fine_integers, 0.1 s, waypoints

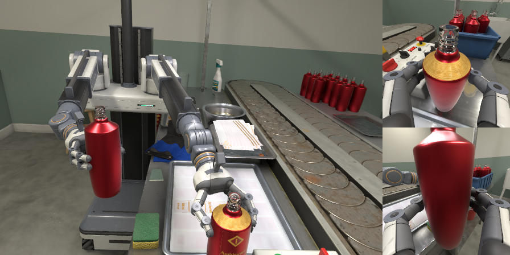R 772 103 210, 70 72 0, 72 -70 1, 72, tips 0 -44 145, 12 45 147, -12 45 146. L 944 397 161, 92 23 -31, 24 -97 -1, 70, tips 0 44 145, 12 -43 147, -12 -43 147. Camera 1325 284 529, -92 5 -38, 3 100 7
77184,10260,20989,-17456,-7455,-17606,7180,0,-4411,14522,1152,4477,14651,-1151,4481,14645,94384,39745,16092,-24060,-2888,-17506,6965,0,4368,14539,1152,-4288,14670,-1152,-4327,14662

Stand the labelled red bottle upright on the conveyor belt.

77156,10236,21104,-17460,-7501,-17597,5753,0,-1104,13755,1152,1501,14155,-1151,1497,14147,93667,39599,20384,-24028,-2886,-17541,5472,0,968,13681,1151,-1408,14087,-1152,-1437,14079
